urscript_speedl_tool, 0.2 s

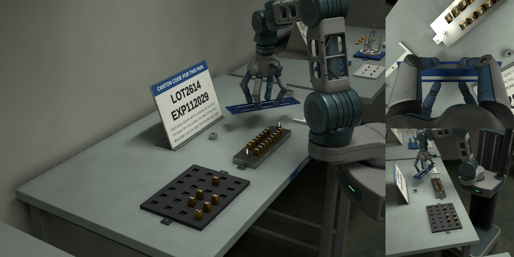R 215 613 1529, 0 100 0, -89 -1 45, 69, tips 0 -44 157, 43 0 158, 0 44 158, -44 0 158. Base. Camera 1604, -1 42 91, 100 3 0

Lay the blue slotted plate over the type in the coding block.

speedl(in_tool([0.148, -0.054, -0.013, -0.01, -0.01, -0.72]), a=5)
rq_move(169)
set_thumb([0.000, 0.000, 0.000])
set_index([0.000, 0.000, 0.000])
set_middle([0.000, 0.000, 0.000])
set_ring([0.000, 0.000, 0.000])
set_base([0.000, 0.000, 0.00])
